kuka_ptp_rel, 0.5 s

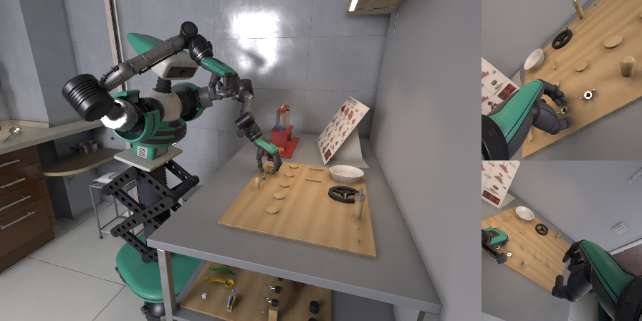R joints 151 66 -94 114 -86 91 -132, 471 -235 327, 6 0 -100, 100 1 6, 17, tips 17 24 106, 17 70 108, 6 43 74, -10 40 66, -21 39 59. L joints 117 21 -109 101 61 -68 88, 563 -21 25, 1 0 -100, -100 3 -1, 32, tips 15 -23 125, 24 -70 126, 6 -70 125, -10 -40 66, -22 -39 59. Torso joints 160. Base. Camera 781 -1035 447, -29 89 -35, 95 31 0

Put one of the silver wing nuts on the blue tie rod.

R: GRIP(17.2)
L: PTP_REL {A1 -0.05, A2 -0.01, A3 -0.03, A4 0.00, A5 -0.06, A6 0.02, A7 0.05}
L: GRIP(8.6)
L: SET_thumb({thumb_x 0.2, thumb_y -12.5, thumb_z 0.0})
L: SET_index({index_x 0.1, index_y 10.2, index_z -0.4})
L: SET_middle({middle_x 0.0, middle_y 9.3, middle_z -0.4})
